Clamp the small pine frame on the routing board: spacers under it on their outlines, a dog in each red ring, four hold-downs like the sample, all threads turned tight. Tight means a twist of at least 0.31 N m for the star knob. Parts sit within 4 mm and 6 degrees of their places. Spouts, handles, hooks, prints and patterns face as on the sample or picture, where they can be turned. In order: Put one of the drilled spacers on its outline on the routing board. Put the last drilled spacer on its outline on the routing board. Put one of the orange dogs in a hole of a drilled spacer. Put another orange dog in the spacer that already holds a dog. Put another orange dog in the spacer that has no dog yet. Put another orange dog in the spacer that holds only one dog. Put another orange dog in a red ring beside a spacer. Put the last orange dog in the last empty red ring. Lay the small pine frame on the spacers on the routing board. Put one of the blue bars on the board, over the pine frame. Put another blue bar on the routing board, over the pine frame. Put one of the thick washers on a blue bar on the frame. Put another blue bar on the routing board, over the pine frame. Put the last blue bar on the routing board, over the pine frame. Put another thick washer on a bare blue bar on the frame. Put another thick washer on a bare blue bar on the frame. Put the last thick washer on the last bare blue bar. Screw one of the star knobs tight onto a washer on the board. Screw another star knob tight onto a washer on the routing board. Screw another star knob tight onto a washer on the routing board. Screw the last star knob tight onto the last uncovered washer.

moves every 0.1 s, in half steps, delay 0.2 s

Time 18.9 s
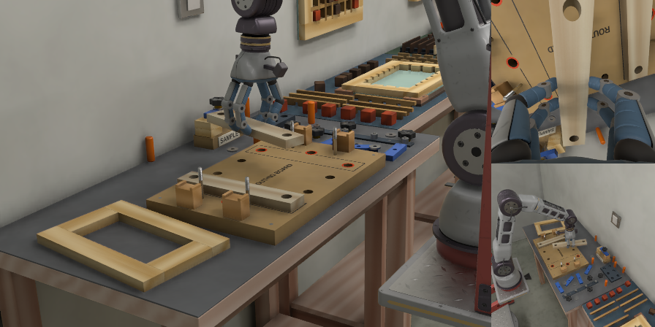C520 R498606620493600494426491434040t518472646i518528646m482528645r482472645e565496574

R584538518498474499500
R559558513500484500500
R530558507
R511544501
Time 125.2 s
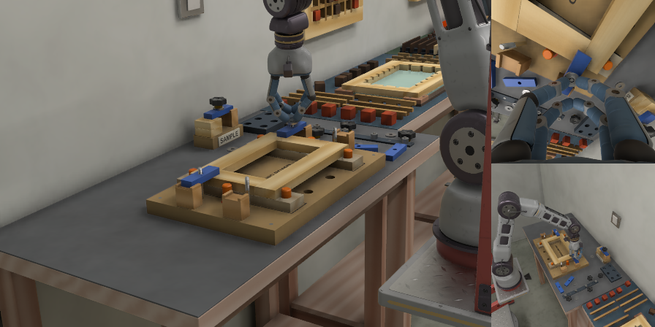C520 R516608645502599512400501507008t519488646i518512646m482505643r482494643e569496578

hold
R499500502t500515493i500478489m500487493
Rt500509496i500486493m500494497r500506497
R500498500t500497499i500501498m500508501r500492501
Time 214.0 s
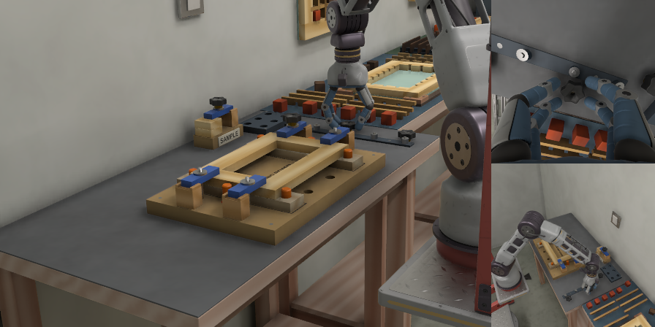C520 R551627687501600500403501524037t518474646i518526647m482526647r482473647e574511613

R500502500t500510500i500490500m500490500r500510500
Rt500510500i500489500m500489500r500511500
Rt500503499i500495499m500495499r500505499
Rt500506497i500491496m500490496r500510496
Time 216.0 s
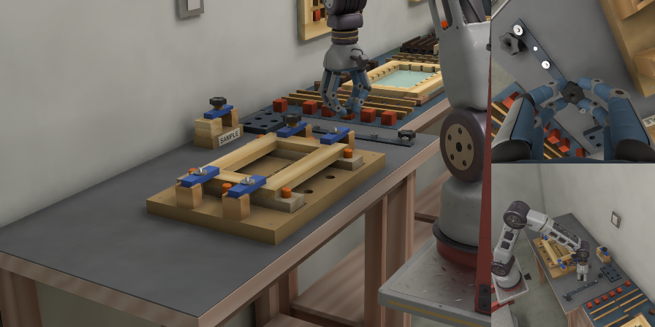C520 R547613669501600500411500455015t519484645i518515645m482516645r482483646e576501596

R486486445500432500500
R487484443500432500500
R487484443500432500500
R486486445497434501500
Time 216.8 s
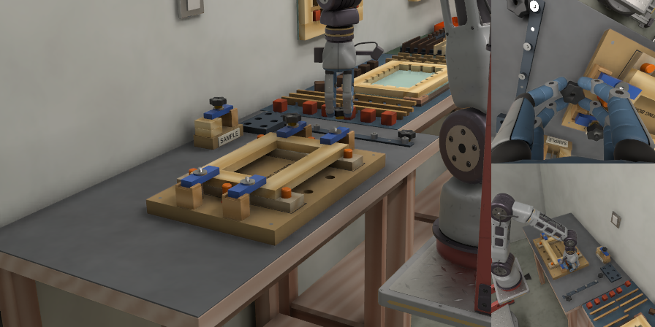C520 R542608647501600499482500402015t519484645i518515645m482516645r482483646e580494577

R486486438500440500500
R484486432499448502500
R486494445497468501500
R492502464498488499500
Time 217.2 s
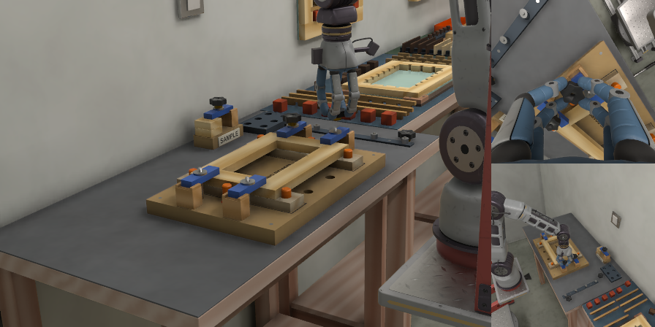C520 R538604633501600500534500406015t519484645i518515645m482516645r482483646e583492568

R496504482
hold
R500500500499500502500
hold
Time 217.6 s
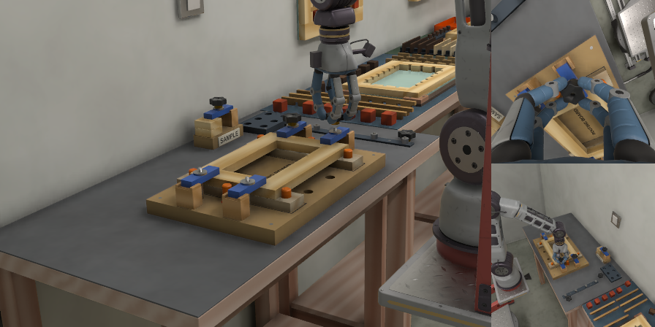C520 R537604626501600500543499410015t519484645i518515645m482516645r482483646e585491563

R500500500500500500500
hold
hold
R502502501
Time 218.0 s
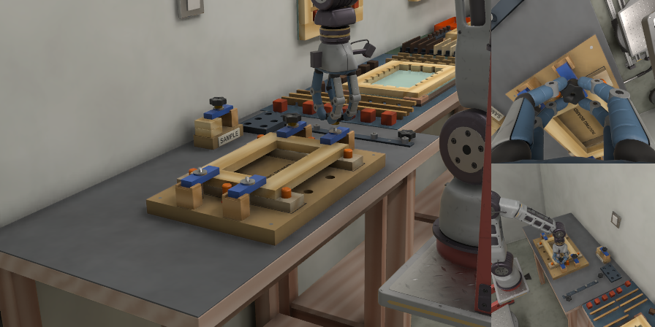C520 R537604626500600500543500410015t519484645i518515645m482516645r482483646e585491563

R502504501
R500506500
R500508500
R500510500
R499510502
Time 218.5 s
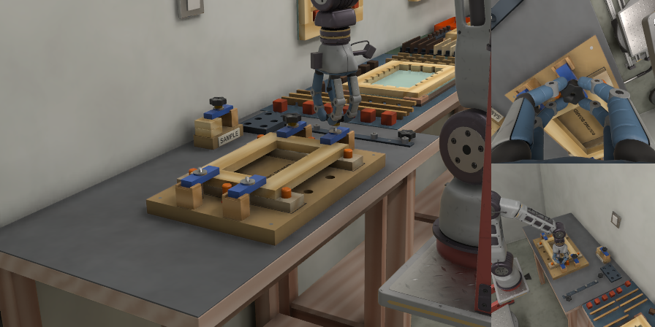C520 R537605626500600500543499410015t519484645i518515645m482516645r482483646e585491563

hold
R500502500
hold
hold
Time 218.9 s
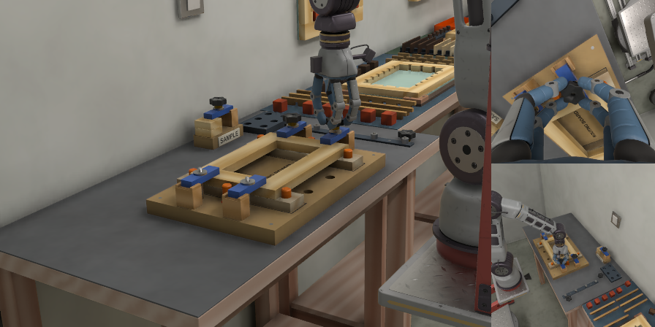C520 R537607626500600499543499410015t519484645i518515645m482516646r482484646e584491564

R500500500500520500500
R500500500500544500500
R500500500500576500500
R500500500500602500500
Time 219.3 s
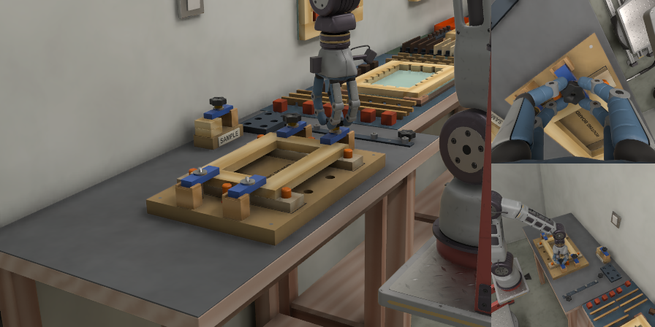C520 R537607626500600500534500406015t519484645i518515645m482516646r482484645e584491564

R500500500500618500500
R500500500500622500500
R500500500500622500500
R500500500500620500500
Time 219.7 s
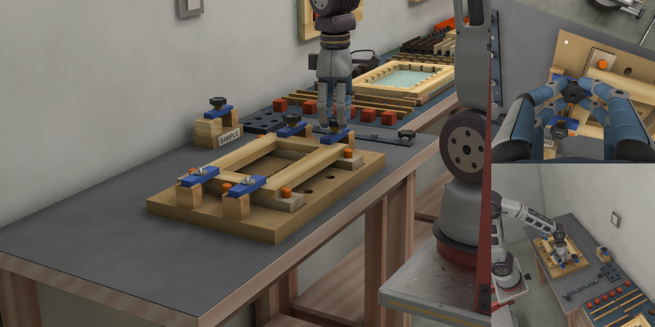C520 R537607626500600500462500408015t519484645i518515645m482516646r482484645e585491564

R500502500500620500500
R502502501500622500500
R502500501499622502500
R502500501499620502500
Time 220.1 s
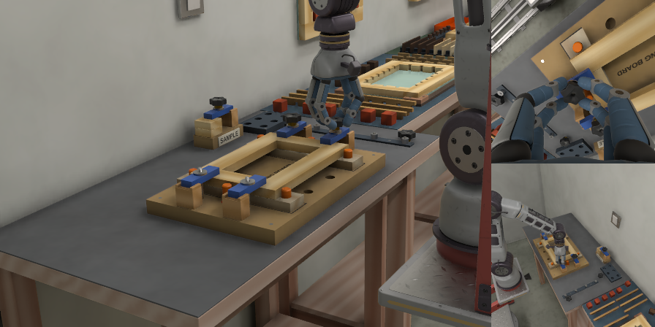C520 R537607626501600500409501459015t519484645i518515645m482516646r482484645e584491564

R500502500500620500500
R500502500498622499500
R500500500500622500500
R502500501500622500500
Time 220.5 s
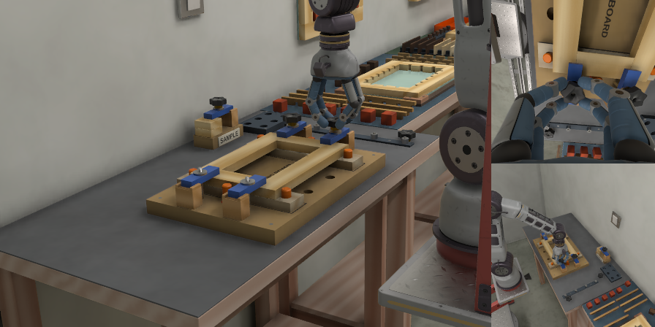C520 R537607626501600500416501554015t519485645i518515645m482516645r482484645e584491564

R502502501500620500500
R500502500500620500500
R500500500500622500500
R500500500500622500500
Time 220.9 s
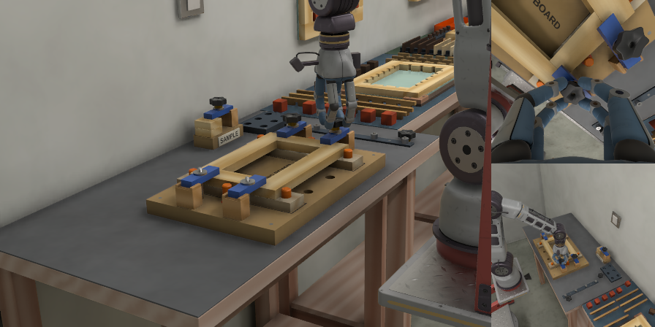C520 R537607626501600499487501599015t519484645i518515645m482516645r482484645e584491564

R500502500500622500500
R500502500500620500500
R500500500500620500500
R500498500500622500500
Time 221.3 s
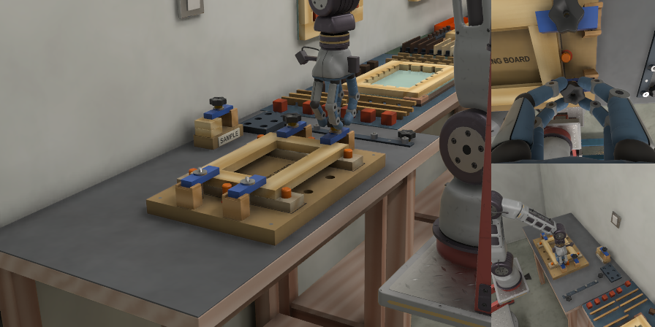C520 R537607626501600499568500573014t519485645i518515645m482516645r482484645e584491565

R500498500500622500500
R500498500500620500500
R500496500500620500500
R500496500500614500500
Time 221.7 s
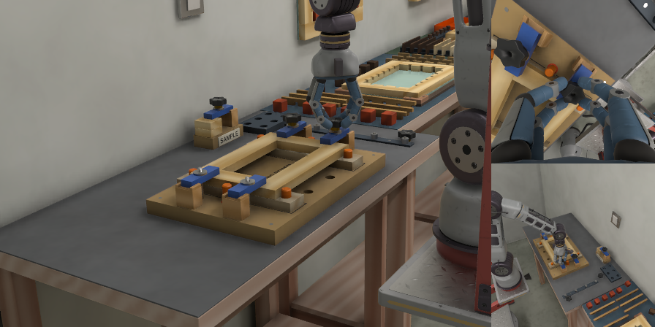C520 R537607626500600499600500495015t519484645i518515645m482516645r482484645e584491564

R500496500500574500500
hold
hold
hold
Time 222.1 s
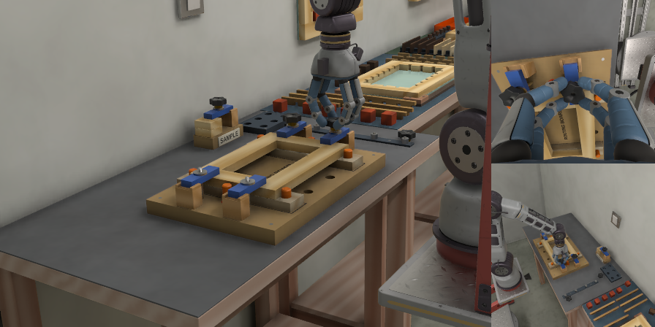C520 R537607626500600499576500435015t519484645i518515645m482516645r482484645e584491564

R500500500500500500500
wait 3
R500496500500498500500t499507497i500488495m500487495r500512495
R500496500500492500500t499502499i500496498m500494498r500505498
R500496500500482500500t500494500i500505500m500504500r500496500
R500496500500466500500t500491501i500510501m500509501r500491501
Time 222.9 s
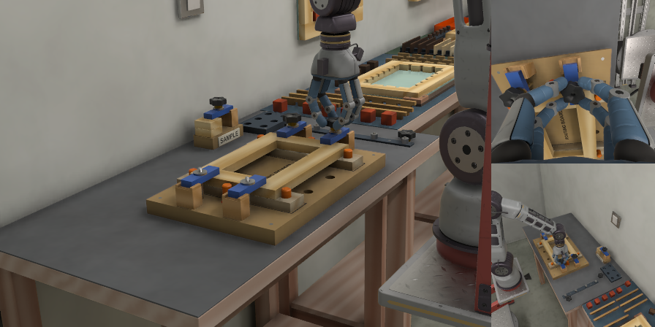C520 R537607626500600500577500436015t519484645i518515645m482516645r482484645e584491564

R500496500500432500500t500491501i500510501m500510501r500491501
R500498500500400500500m500507501r500494501
R500500500500384500500t500498500i500503500m500503500
R500500500500378500500
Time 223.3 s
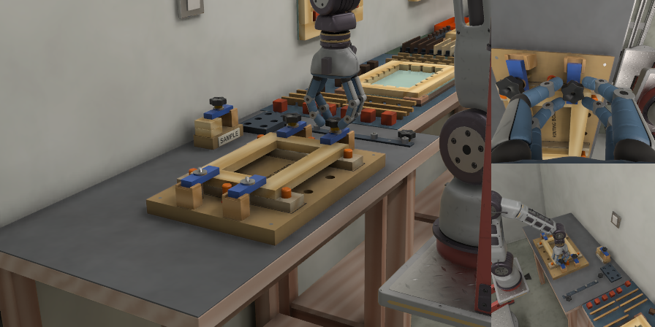C520 R537606626500600499591500459031t519476646i518523646m482523646r482476646e585491564

R500500500500378500500m500499500
R500500500502378501500i500499500r500501500
R500500500502378501500
R500500500500378500500
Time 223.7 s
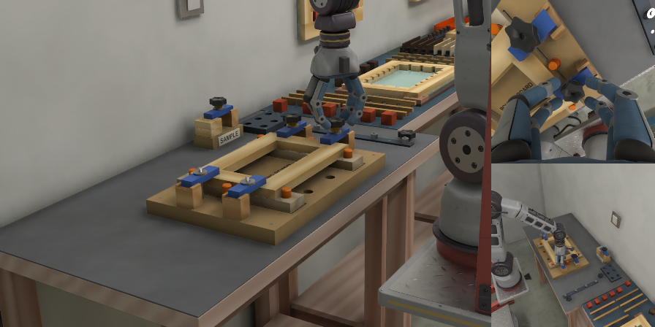C520 R537606626500600499590500543036t519474646i518526646m482526646r482474647e584491564

R500502500500380500500
R500500500500380500500
R500500500500378500500
R500500500500378500500
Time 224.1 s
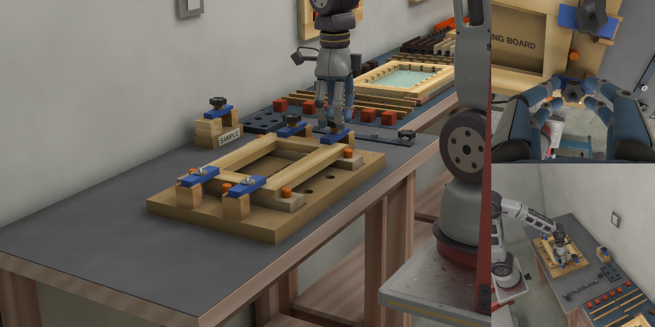C520 R537606626500600500525500597035t519474646i518525646m482525647r482475647e585491564

R500500500500380500500
R500500500500380500500
R500500500500378500500
R500500500500378500500
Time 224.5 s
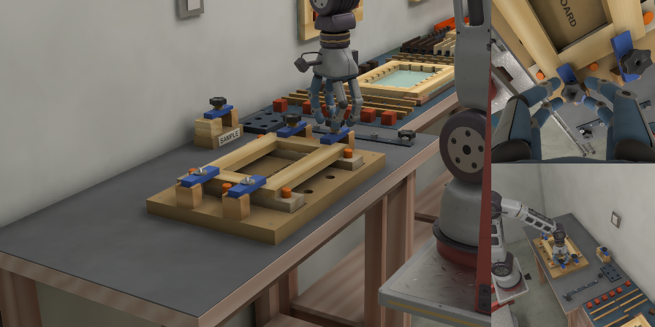C520 R537606626500600500442501581035t519474646i518525646m482525647r482475647e585491564

R500500500500378500500
R500500500500378500500
R500500500500378500500
R500500500500380500500
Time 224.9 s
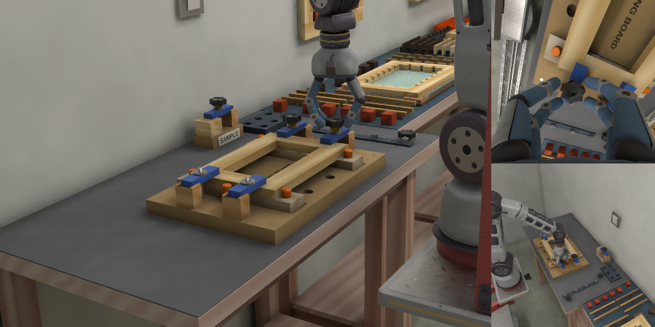C520 R537606626500600499400500506035t519474646i518525646m482525647r482475647e584491564

R500500500500380500500
R500500500502378501500
R500500500502378501500
R500500500500378500500
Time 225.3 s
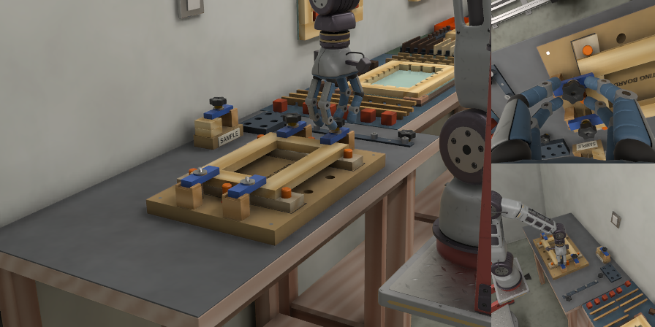C520 R537606626500600499431500428035t519474646i518525646m482525647r482475647e584491564

R500500500501378498500
R500500500500388500500
R500500500500428500500
R500500500500472500500
